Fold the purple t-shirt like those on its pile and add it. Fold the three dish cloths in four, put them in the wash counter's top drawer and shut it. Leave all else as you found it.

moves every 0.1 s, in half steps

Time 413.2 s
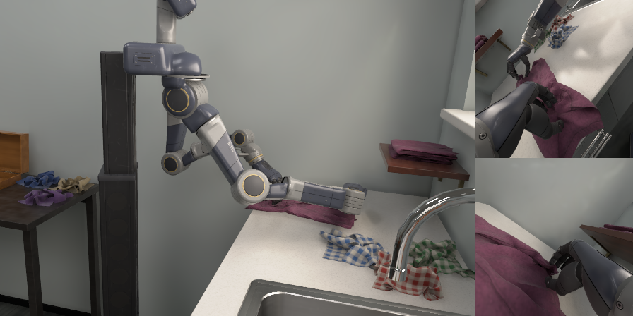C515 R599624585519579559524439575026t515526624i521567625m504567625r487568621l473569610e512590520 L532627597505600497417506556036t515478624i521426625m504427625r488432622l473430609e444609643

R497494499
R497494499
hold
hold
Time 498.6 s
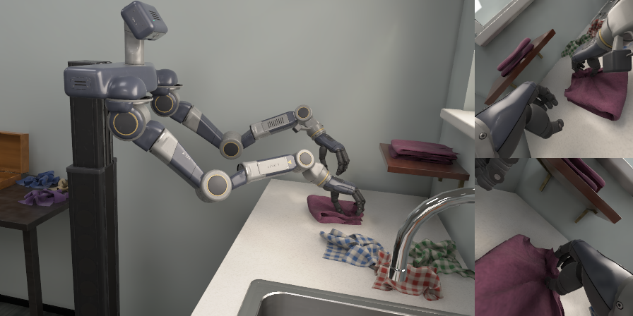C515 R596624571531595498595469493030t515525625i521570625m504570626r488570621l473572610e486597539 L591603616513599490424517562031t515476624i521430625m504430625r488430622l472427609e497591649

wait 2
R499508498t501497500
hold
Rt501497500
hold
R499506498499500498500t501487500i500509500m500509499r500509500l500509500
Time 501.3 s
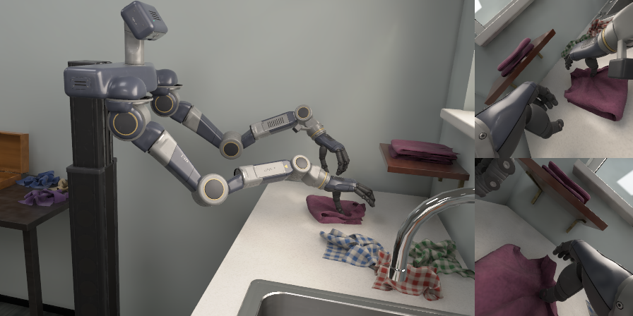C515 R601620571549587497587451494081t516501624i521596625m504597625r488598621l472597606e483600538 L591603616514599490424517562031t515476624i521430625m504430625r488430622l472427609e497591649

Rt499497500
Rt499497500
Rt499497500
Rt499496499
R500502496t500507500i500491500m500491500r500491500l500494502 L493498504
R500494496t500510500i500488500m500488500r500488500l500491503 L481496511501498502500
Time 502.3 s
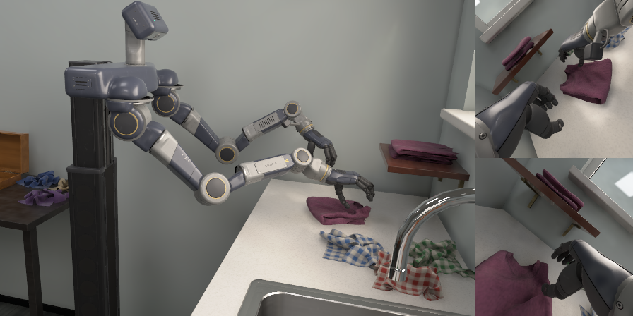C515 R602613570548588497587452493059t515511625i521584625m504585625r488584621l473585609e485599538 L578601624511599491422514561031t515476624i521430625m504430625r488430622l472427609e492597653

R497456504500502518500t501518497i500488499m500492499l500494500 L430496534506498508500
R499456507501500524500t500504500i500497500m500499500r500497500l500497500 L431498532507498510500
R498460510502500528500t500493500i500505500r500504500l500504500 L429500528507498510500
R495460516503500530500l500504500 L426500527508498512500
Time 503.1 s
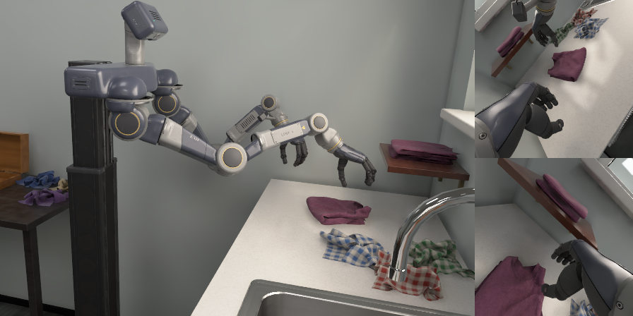C515 R600600575519598498598481493057t515511624i521583625m504583625r488584621l472585609e496578545 L554601634500600500419501559031t515476624i521430625m504430625r488430622l472427609e483606657

hold
hold
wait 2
R496496497
L498498496
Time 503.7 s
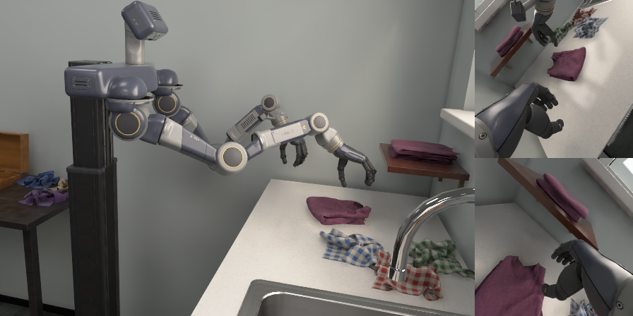C515 R600600575518598498598482493057t515511624i521583625m504583625r488584621l472585609e496578546 L554601634500600500419500559031t515476624i521430625m504430625r488430622l472427609e483606657

hold
hold
hold
R496498495 L496498497
R495498494 L496498495 B500500502
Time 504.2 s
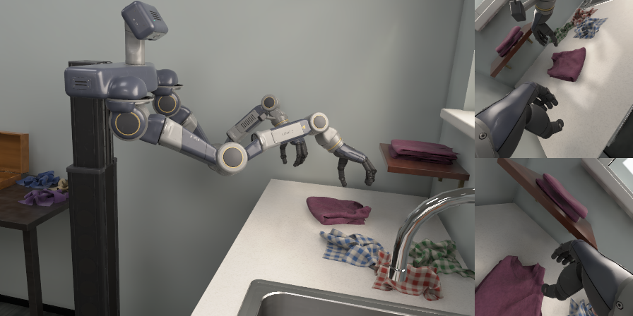C515 R600599574518598498598482493057t515511624i521583625m504583625r488584621l472585609e496578545 L554601634500600500419500559031t515476624i521430625m504430625r488430622l472427609e483606657

R492500488 L496498491500502500500 B501500504
R490498485500502500500 L497500488 B502500506
R489500481500504500500 L497500486500504500500 B503500507
R487500478500504500500 L496500482500504500500 B504499509
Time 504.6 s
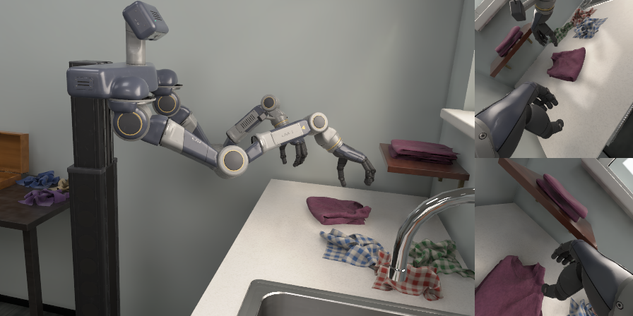C515 R599600575518598498598482493057t515511624i521583625m504583625r488584621l472585609e497580545 L554601634500600500419500559031t515476624i521430625m504430625r488430622l472427609e483606658

R486500471500504500500 L494498478500504500500 B505499511
R484498468500506500500 L494498474500506500500 B506499512
R482498462500506500500 L493498472500506500500 B506500514
R481498460500506500500 L493498472500506500500 B506500515
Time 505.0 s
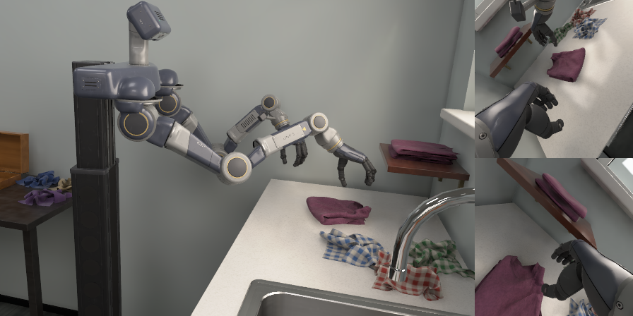C515 R600600574518598498598481493057t515511624i521583625m504583625r488584621l472585609e500584543 L554601634500600500419500559031t515476624i521430625m504430625r488430622l472427609e483606658

R477500458500506500500 L492498470500506500500 B507499517
R475498454500508500500e490520470 L492498466500508500500 B508499518
R476500452500508500500 L492500461500508500500 B508499519
R475500450501508502500 L493500459500508500500 B509499520
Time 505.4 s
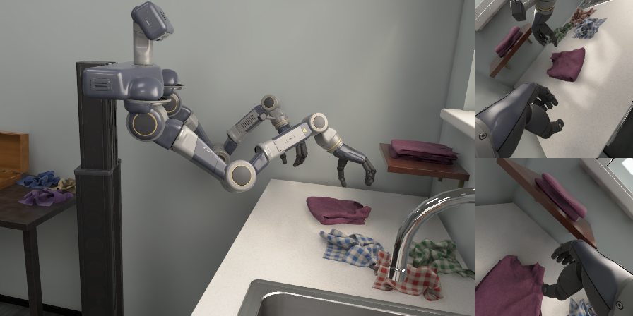C515 R599600574519598498598481492057t515511624i521583625m504583625r488584621l472585609e503590542 L554601633499600500419499559031t515476624i521430625m504430625r488430622l472427609e484606659

R472498447500508500500 L491498460500508500500 B509499521
R473498444500508500500 L491498460499508498500 B509499522
R473500444500510500500 L491498458499510498500 B510499523
R470498443500510500500 L490498456500510500500 B510499524
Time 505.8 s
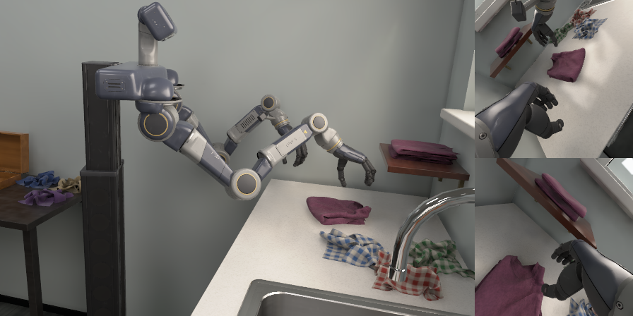C515 R600599574519598498598481492057t515511624i521583625m504583625r488584621l472585609e507595541 L554601633500600500419500559031t515476624i521430625m504430625r488430622l472427609e484606661

R471500441498510501500 L491500455500510500500 B510499524
R470500439498510501500 L490500456500508500500 B510499524
R469498442501510502500 L489498454500510500500 B510499524
R469498442501510502500 L490498456500510500500 B510499524
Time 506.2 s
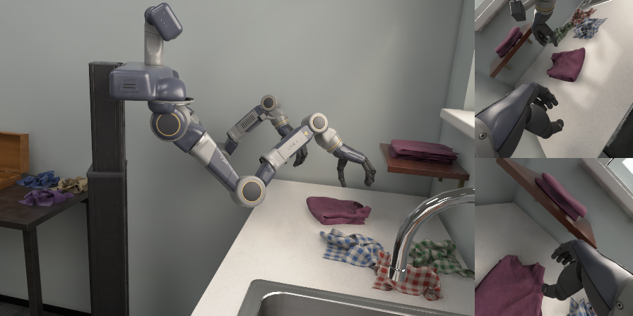C515 R599599574518598498598482492057t515511624i521583625m504583625r488584621l472585609e511600542 L554601633500600500419500559031t515476624i521430625m504430625r488430622l472427609e484606662

R471498441500508500500 L490498456500510500500 B510499524
R472500443500508500500 L491500458500510500500 B510499523
R473500444500510500500 L492500457500510500500 B510500523
R473498444498510501500e485514474 L491498458500508500500 B510500522
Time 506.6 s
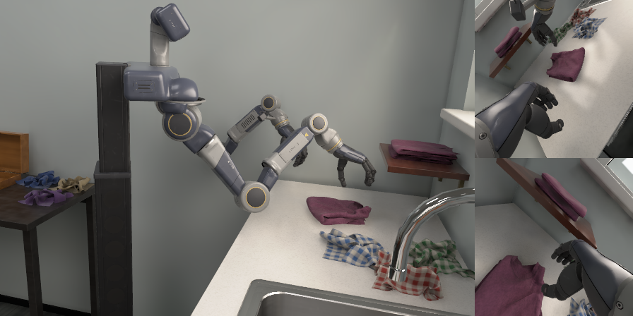C515 R600600574519598499598481492057t515511624i521583625m504583625r488584621l472585609e514605544 L554601633500600501419499559031t515476624i521430625m504430625r488430622l472427609e485606664

R472498447498508501500 L491498460499508498500 B510499522
R473498449500508500500 L490498462499508498500 B509499521
R475498450500508500500 L490500462500508500500 B508499520
R475498454500508500500 L492500466500508500500 B508499519
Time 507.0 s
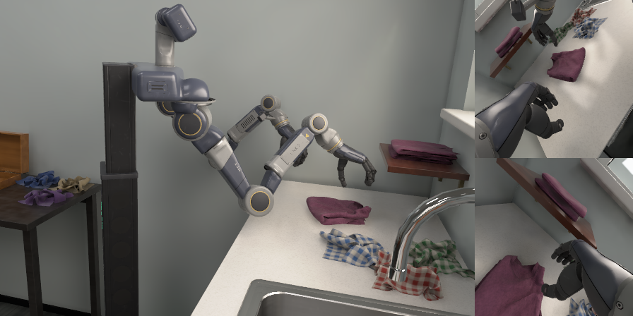C515 R600599574519598498598481492057t515511624i521583625m504583625r488584621l472585609e517608546 L554601633500600500419500559031t515476624i521430625m504430625r488430622l472427609e485606665

R477498458500508500500 L493498468500506500500 B508499518
R481500460498506501500 L493498472498506501500 B507499516
R483500466498506501500 L494500474498506501500 B506499515
R482498469500506500500 L492498475500506500500 B505500513
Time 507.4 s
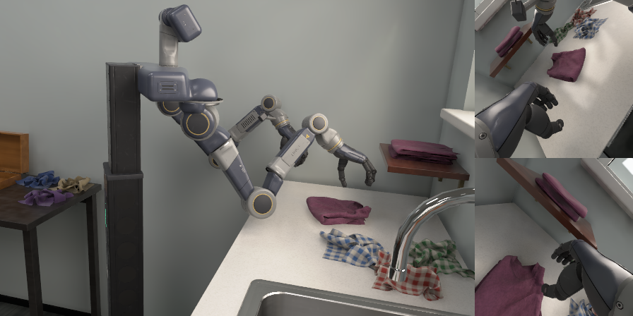C515 R600600574518598498598481492057t515511624i521583625m504583625r488584621l472585609e520611548 L554601633499600500419500559031t515476624i521430625m504430625r488430622l472427609e485606666

R481498471500504500500 L492498479 B505500512
R484496477500504500500 L494498483500504500500 B504500510
R489498481500504500500 L495500485500504500500 B504499509
R492500484 L497500488 B503499506
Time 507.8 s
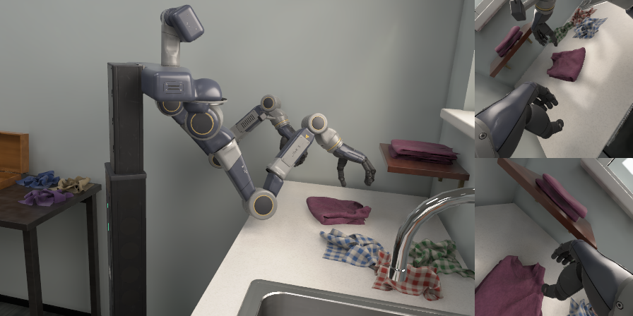C515 R600599574519598498598481493057t515511624i521583625m504583625r488584621l472585609e521612550 L554601634500600500419500559031t515476624i521430625m504430625r488430622l472427609e485606667

R494500487500502500500 L496498493500502500500 B502500505
R494498492 L497498495
hold
hold
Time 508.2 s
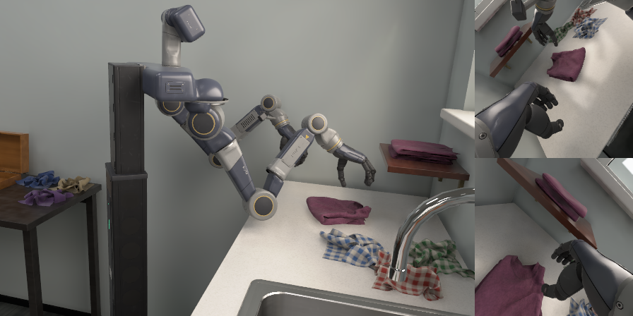C515 R599599574519598498598481492057t515511624i521583625m504583625r488584621l472585609e521613550 L554601634499600500419499559031t515476624i521430625m504430625r488430622l472427609e485605667

hold
hold
hold
hold
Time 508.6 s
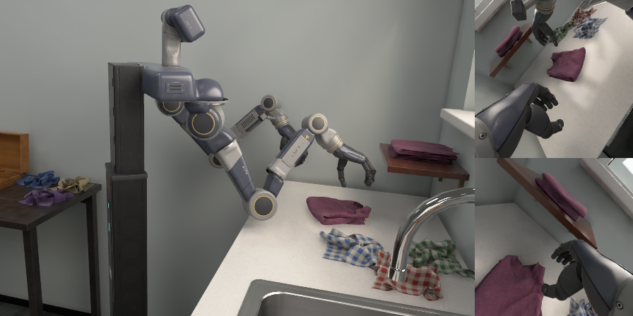C515 R599600574518598498598481492057t515511624i521583625m504583625r488584621l472585609e521613550 L554601634499600500419499559031t515476624i521430625m504430625r488430622l472427609e485605667

R496500500e494496501 Le496496500
Re488492499 L496500500e490492498
Re484488499 Le486490498
Re482486500 Le486488498
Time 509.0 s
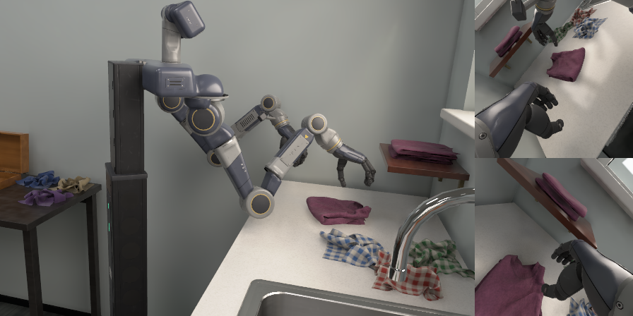C515 R599600574519598498598481492057t515511624i521583625m504583625r488584621l472585609e519611550 L554601633499600500419499559031t515476624i521430625m504430625r488430622l472427609e483604667

R498500501e480484501 L498500501e484484499
Re478480500 Le481482498
Re475476499 Le479480497
Re473474500 Le478478495
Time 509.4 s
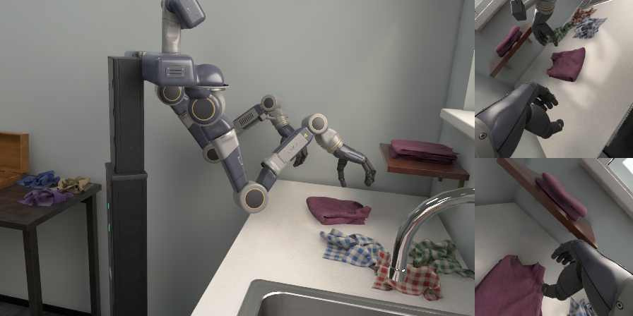C515 R599600574518598498598481492057t515511624i521583625m504583625r488584621l472585609e514607550 L554601634499600500419499559031t515476624i521430625m504430625r488430622l472427609e479600667

Re473474500 Le478476495
Re473472500 Le478476495
Re474470502 Le478474495
Re476470501 Le480472496
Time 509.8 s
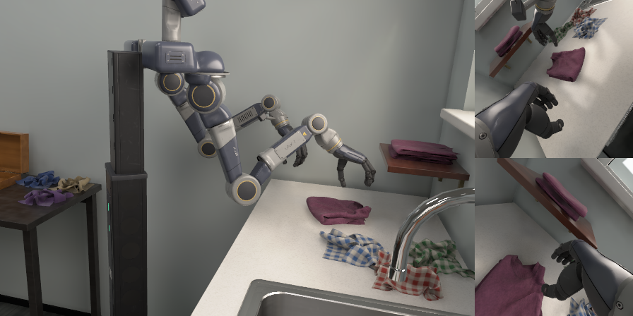C515 R599600574518598498598482492057t515511624i521583625m504583625r488584621l472585609e508601550 L554601633499600500419499559031t515476624i521430625m504430625r488430622l472427609e474595665

Re478470500 Le480472496
Re478468500 Le482472495
Re479468502 L498498501e482472495
Re483472502 Le485474496
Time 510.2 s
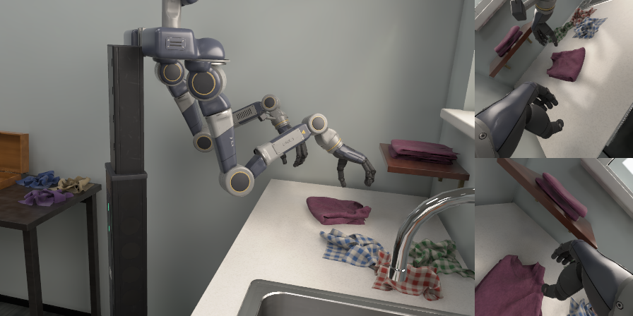C515 R599600574518598498598482492057t515511624i521583625m504583625r488584621l472585609e502594550 L554601633499600500419499559031t515476624i521430625m504430625r488430622l472427609e470589664

R498498501e487476502 Le488478497
R498496501e491480500 Le492482497
Re494486501
hold
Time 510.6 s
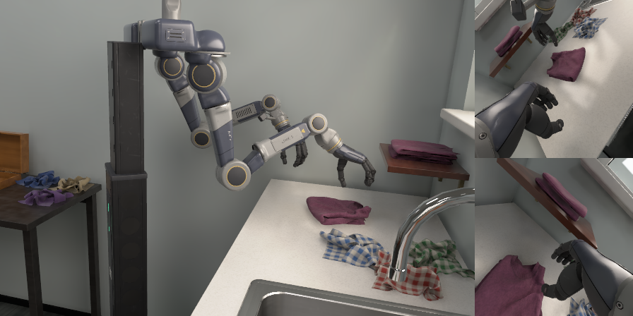C515 R599600574518598498598481492057t515511624i521583625m504583625r488584621l472585609e500590550 L554601633499600500419499559031t515476624i521430625m504430625r488430622l472427609e468585664

hold
R497496499
hold
hold
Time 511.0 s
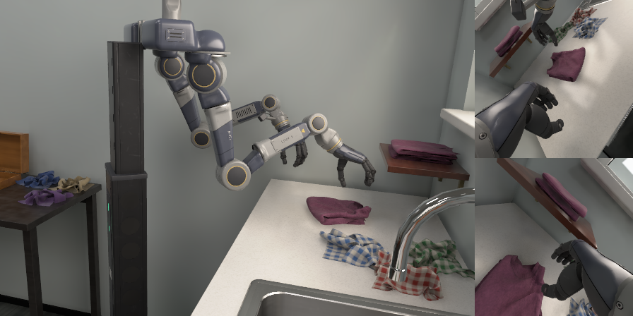C515 R599600574518598498598481492057t515511624i521583625m504583625r488584621l472585609e499590550 L554601633499600500419499559031t515476624i521430625m504430625r488430622l472427609e468585664

R502500504501500502500t500499500i500501500m500501500r500501500l500501500
R507502510500498504500t500490500i500509500m500509500r500509500l500506499
R518508518501496511500t500486500i500514500m500514500r500513500l500510497
R525514523501494515500r500511500 L498498501
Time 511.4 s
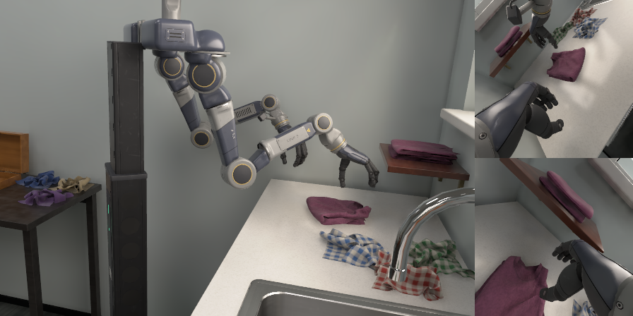C515 R602601577513599499599487494079t515500625i521594626m504594625r488594622l472593607e504589550 L554601633499600500419499559031t515476624i521430625m504430625r488430622l472427609e468585664

R530518525500492518500
R529522528500492518500
R526522525501492520500
R520524519501492520500
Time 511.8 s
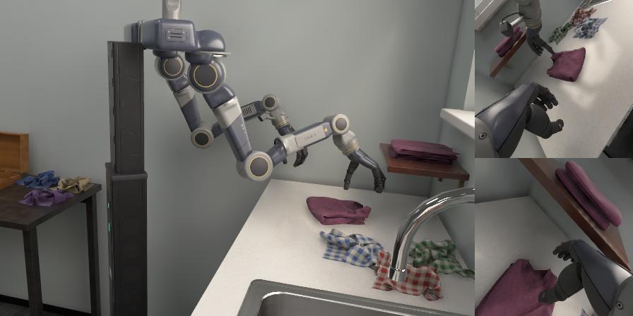C515 R608607582498600499600502501086t515496624i521597625m504597625r488597622l472595606e515583551 L554601634499600500419499559031t515476624i521430625m504430625r488430622l472427609e468585664

R515526513501492520500
R509528509502492517500
R504530505
R499534503501498502500
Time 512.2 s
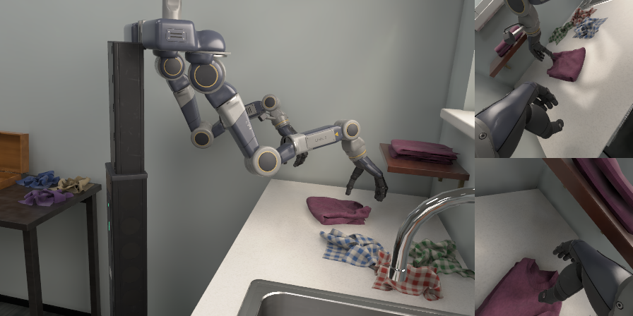C515 R610614584488599499599512505086t515496624i521597625m504597625r488597622l472595606e521580552 L554601634499600500419499559031t515476624i521430625m504430625r488430622l472427609e468585664

R496536500
R497538499
R497538499
R498534501
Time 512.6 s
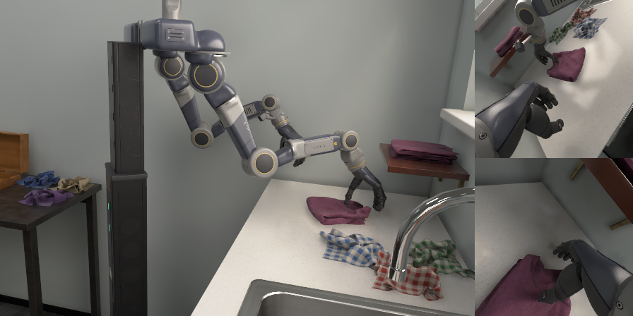C515 R610622584487599499599513505086t515496624i521597625m504597625r488597622l472595606e519581553 L554601633499600500419499559031t515476624i521430625m504430625r488430622l472427609e468585664

R498524501
R496516500
hold
hold
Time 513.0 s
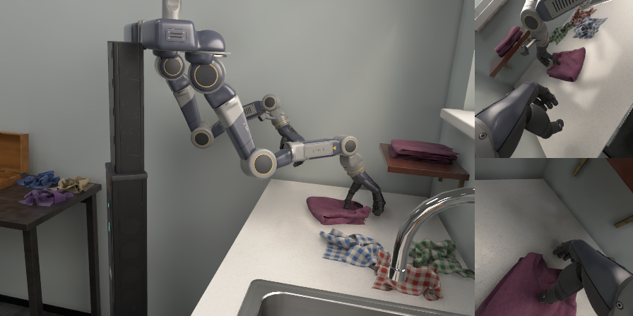C515 R610625584488599500599512505086t515496624i521597625m504597625r488597622l472595606e518582553 L554601634499600500419499559031t515476624i521430625m504430625r488430622l472427609e468585664

R498498501
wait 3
R497500499
R497502499
hold
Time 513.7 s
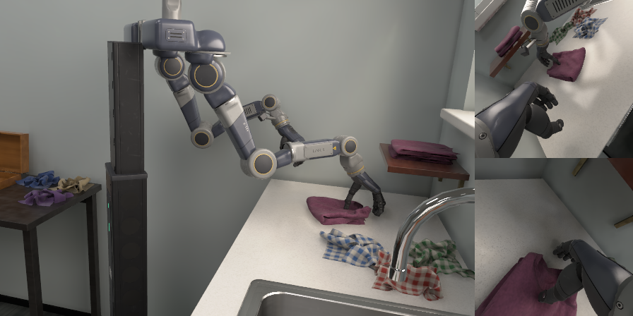C515 R610626584488599500599512505086t515496624i521597625m504597625r488597622l472595606e518582553 L554601634499600500419499559031t515476624i521430625m504430625r488430622l472427609e468585664

R498502501
hold
R496500502
hold
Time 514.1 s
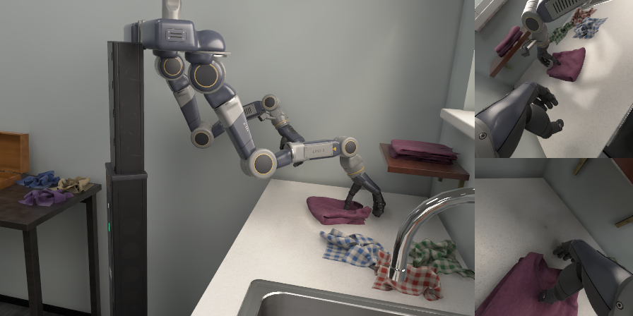C515 R610627584488599500599512505086t515496624i521597625m504597625r488597622l472595606e518582553 L554601634499600500419499559031t515476624i521430625m504430625r488430622l472427609e468585664

hold
R497498499
hold
R497500499
R498502501
R498504501
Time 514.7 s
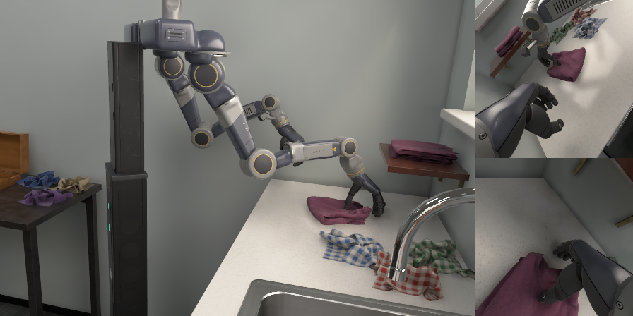C515 R610627584488599500599512505085t515496624i521597625m504597625r488597622l472595606e518582553 L554601633499600500419499559031t515476624i521430625m504430625r488430622l472427609e468585664

hold
R496504500
hold
Rm501501501
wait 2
R496506500t500506500i500495500m500495500r500495500l500487503
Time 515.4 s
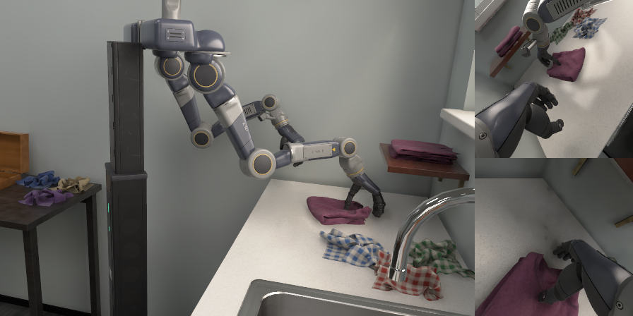C515 R610627584489599500599511505085t515496624i521597625m504596625r488597622l472595606e518582553 L554601633499600500419499559031t515476624i521430625m504430625r488430622l472427609e468585664

R494506501
R489506501500500500500t500505500i500495500m500495500r500495500l500489502
R487504500t500505500i500495500m500495500r500495500l500494500
R487504500499500503500t500505500i500495500m500494500r500495500l500495500
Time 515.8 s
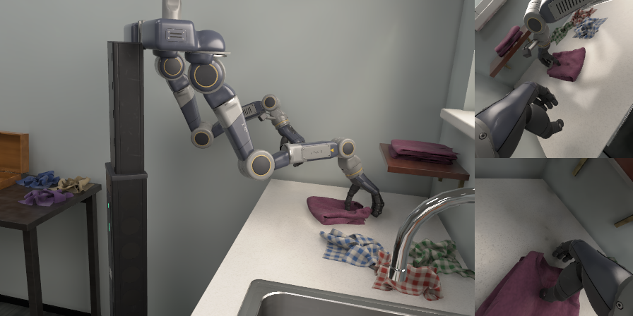C515 R609627584490599500599510505074t515503624i521590625m504593625r488591622l472581609e516583553 L554601634499600500419499559031t515476624i521430625m504430625r488430622l472427609e468585664

R488504499t500505500i500495500r500495500l500495500
R488502499500500504500t500505500i500495500m500495501r500495500l500495500
R488504499t500505500i500494500m500495500r500495500l500495500
R490506498500500504500t500505500i500494500m500495500r500495500l500495500
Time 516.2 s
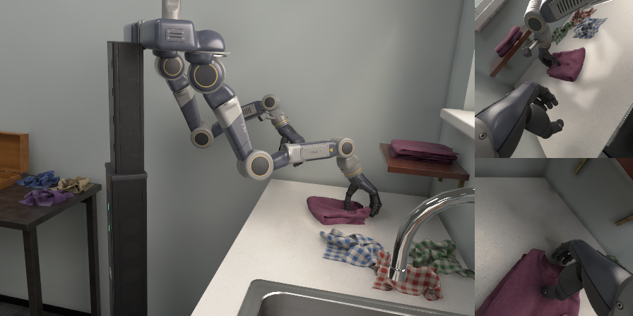C515 R608627584488599500599512505062t515509624i521584625m504587625r488584622l472574609e516583553 L554601634499600500419499559031t515476624i521430625m504430625r488430622l472427609e468585664

R488508499t500505500i500495500m500495500r500495500l500495500
R488508499498500505500t500505500i500495500m500495500r500495500l500495500
R488508499t500505500i500495500m500495500r500495500l500495500
R487508500498500505500t500505500i500495500m500495500r500495500l500495500
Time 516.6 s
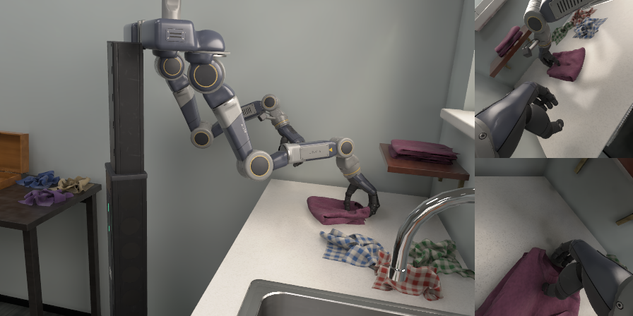C515 R607627584487599499599513505053t515514624i521583625m504581625r488578622l472568609e516583553 L554601634499600500419499559031t515476624i521430625m504430625r488430622l472427609e468585664

R486508498499500507500t500505500i500495500m500495500r500495500l500495500
R486508498499500507500t500505500i500494500m500496500r500495500l500495500
R488510497499500507500t500504500m500496500r500495500l500495500
R488510497499500507500t500504500m500496500r500495500l500495500
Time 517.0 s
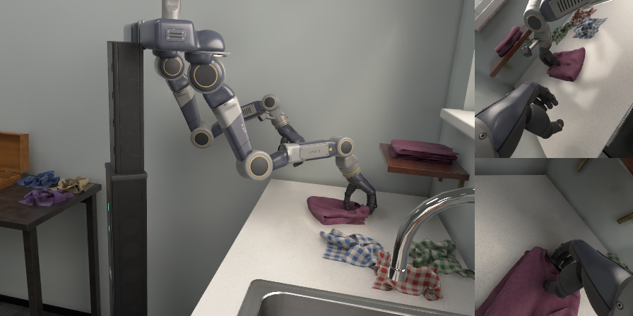C515 R606627584485599500599515505044t515519624i521581625m504575625r488572622l472562609e515583553 L554601634499600500419499559031t515476624i521430625m504430625r488430622l472427609e468585664

R486510498498500510500t500505500i500495500m500496500r500495500l500495500
R486510498498500510500t500505500m500496500r500495500l501495500
R487510500498500510500t500505500i500495500m500496500r500495500l501495500
R486510498499500512500t500505500m500496500r500495500l500495500
